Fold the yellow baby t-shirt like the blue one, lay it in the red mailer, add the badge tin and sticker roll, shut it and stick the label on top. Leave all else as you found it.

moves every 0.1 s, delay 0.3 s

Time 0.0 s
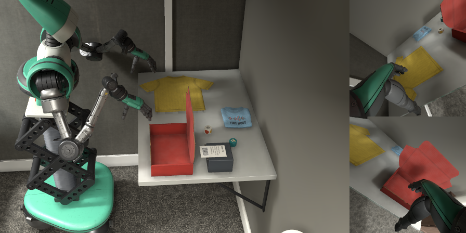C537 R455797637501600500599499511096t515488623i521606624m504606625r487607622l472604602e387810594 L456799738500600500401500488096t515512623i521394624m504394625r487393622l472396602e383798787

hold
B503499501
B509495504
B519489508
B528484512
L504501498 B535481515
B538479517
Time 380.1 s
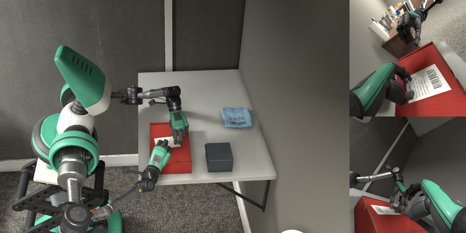C537 R486810598525542587528411535022t516528624i524565625m506565625r490541566l478539560e415796486 L500824629501600498468502595025t515473624i524433625m506433625r491460566l479461560e445818706

L501504499503500501500m500499501l500500501
L500504498503500501500m500498501r500500501l500500501
L500504499t500501501i500496501m500498501
Lt500501500m500497501
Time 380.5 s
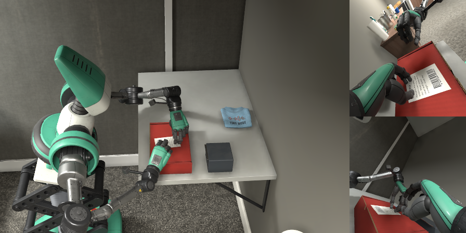C537 R486810598525542587528411535022t516528624i524565625m506565625r490541566l478539560e415796486 L500824630500600500468500595022t515472624i523436625m506435625r490460566l479461559e445817705

L500505500i501494501m500496501
hold
Li501494501m500496502
Li501493501m500496502
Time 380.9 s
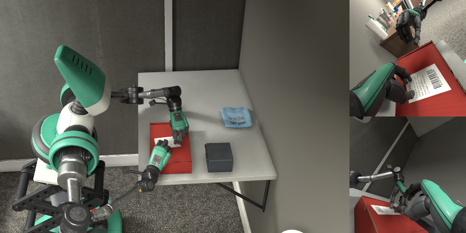C537 R486810598525542587528411535022t516528624i524565625m506565625r490541566l478539560e415796486 L500824629499600502468498595023t515473624i523436625m506435624r490460566l479461560e446816705

hold
Li501493501m500495502
hold
L500501499m501494502
L498498499i501494502
L495496498m501495502
L490495498501500500500i500500501m500497502
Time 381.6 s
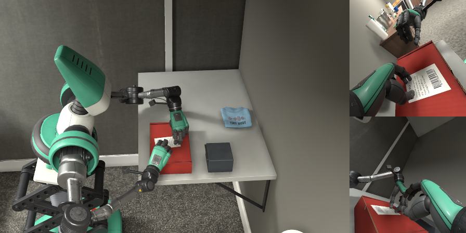C537 R486810598525542587528411535022t516528624i524565625m506565625r490541566l478539560e415796486 L500824629500600501468499595025t515473624i524433625m506435624r490460566l479461560e446817705

L486496497i499505499m500501500
L484497497501500500500i499505499m499504499
L485500497
L488501498m500502499
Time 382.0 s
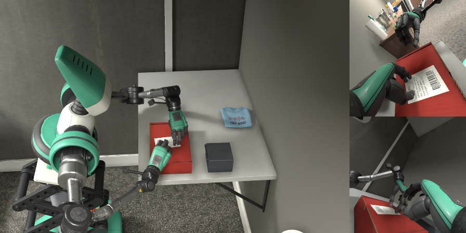C537 R486810598525542587529411535022t516528624i524565625m506565625r490541566l478539560e415796486 L498823629499600502468498595030t515474624i525428627m507429627r490460566l479461560e446816705

L492505499500500501500
L495507500
L497506500i500501500
hold
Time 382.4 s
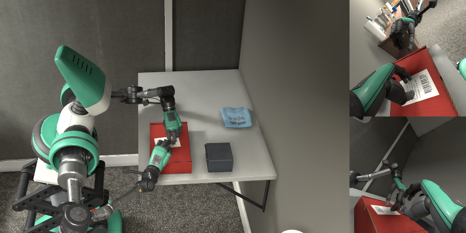C537 R486810598525542587528411535022t516528624i524565625m506565625r490541566l478539560e415796486 L493822628499600503468497595026t515474624i524432626m506433626r490460566l479461560e445817706

hold
hold
L500502500
L500503500
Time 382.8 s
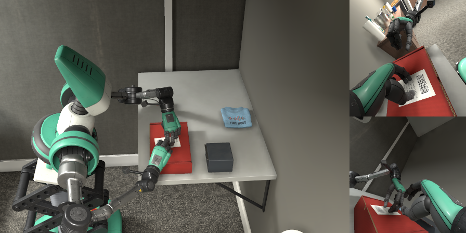C537 R486810598525542587528411535022t516528624i524565625m506565625r490541566l478539560e415796486 L491824627499600503468497595026t515474624i523433626m507433625r490460566l479461560e444818707

L500504500i500500499
hold
L500504501
L500504501i501500500
Lm499499501
Li501500501m499499502
L500505501
Li500499501
hold
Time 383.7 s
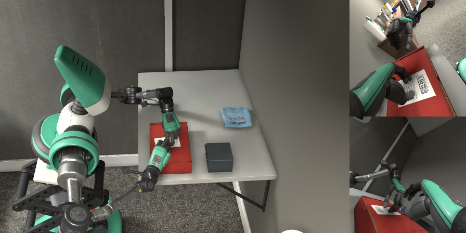C537 R486810598525542587528411535022t516528624i524565625m506565625r490541566l478539560e415796486 L491824627499600502468498595025t515474624i524434625m506434625r490460566l479461560e444818707

Lm500498501
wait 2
L501505501i500498501m501497502
L500504501499500500500
L500504501497500500500
L500504501496500500500i499497500
L500504501498500500500
L500504501499500500500
